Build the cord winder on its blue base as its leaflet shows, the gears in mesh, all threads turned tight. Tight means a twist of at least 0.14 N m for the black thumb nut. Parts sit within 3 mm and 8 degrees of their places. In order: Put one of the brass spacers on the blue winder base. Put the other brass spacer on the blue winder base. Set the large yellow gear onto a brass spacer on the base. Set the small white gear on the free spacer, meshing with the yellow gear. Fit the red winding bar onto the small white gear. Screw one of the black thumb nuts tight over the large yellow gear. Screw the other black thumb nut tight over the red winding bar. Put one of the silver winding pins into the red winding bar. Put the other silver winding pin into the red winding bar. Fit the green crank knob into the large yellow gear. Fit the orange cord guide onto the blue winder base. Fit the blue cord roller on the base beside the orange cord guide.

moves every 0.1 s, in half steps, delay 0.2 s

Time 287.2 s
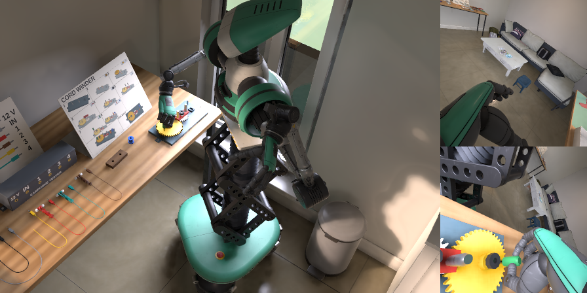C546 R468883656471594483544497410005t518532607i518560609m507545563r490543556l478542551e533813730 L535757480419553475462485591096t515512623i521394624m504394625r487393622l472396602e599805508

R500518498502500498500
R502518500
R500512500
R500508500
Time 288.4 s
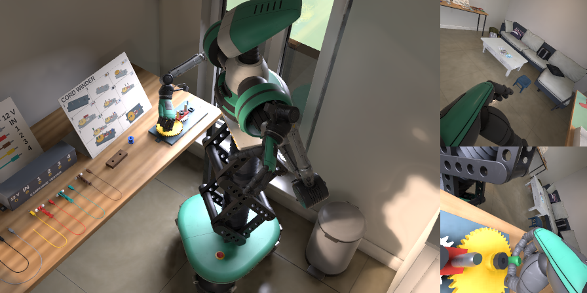C546 R468889656472595484544498410006t518532607i518560609m507545563r490543556l478542551e532815728 L535757480419553475462485591096t515512623i521394624m504394625r487393622l472396602e599805508

Rt500497501i500502500
Rt499495500i499506500m500500501r500500501l500500501
Rt499495499i499507499m500499505r500499502
Rm500498507r500498506l501498505
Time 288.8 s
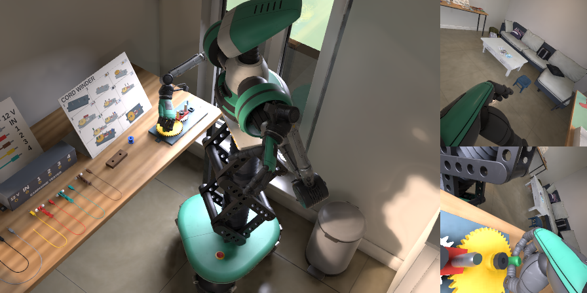C546 R468888656472595484544498410012t517528608i518564609m507545563r490543556l478542551e532815728 L535757480419553475462485591096t515512623i521394624m504394625r487393622l472396602e599805508

Rt500499499m500499507r500499504l500499503
Rm500500506l501497504
Rr500500502l501498503
R500498500l501499504
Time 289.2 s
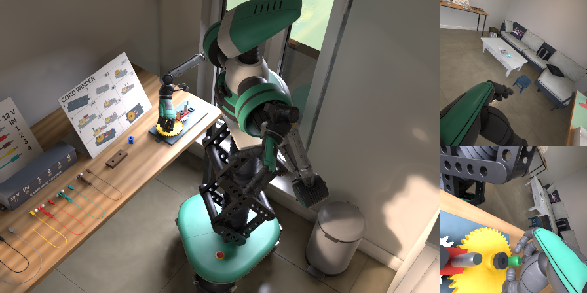C546 R468889656472595484544498410017t517524606i517569608m507543571r490541561l478540555e532815728 L535757480419553475462485591096t515512623i521394624m504394625r487393622l472396602e599805508

R500490500r500500502l500500502
R500478500r500500502
R500466500r500500502l500501501
R500456502502502500500
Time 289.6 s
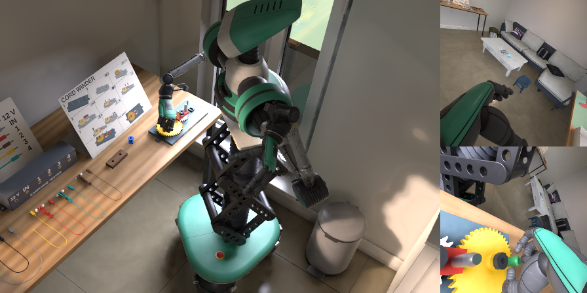C546 R468887656472595484544498410017t517525606i517569608m507543574r490541564l479538559e532814729 L535757480419553475462485591096t515512623i521394624m504394625r487393622l472396602e599805508

R496442509507506496500r500499501
R490428520513510493500
R477422549516522491500
R466428582518532490500
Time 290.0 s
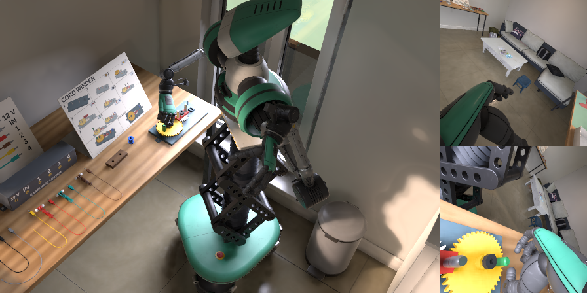C546 R467877657473595488541500409017t517525606i517569608m507543574r490540566l479539560e532809732 L535757480419553475462485591096t515512623i521394624m504394625r487393622l472396602e599805508

R459448608514542491500
R457468621511544494500
R459488629507546496500e536498495
R460498633506548501500e534514485
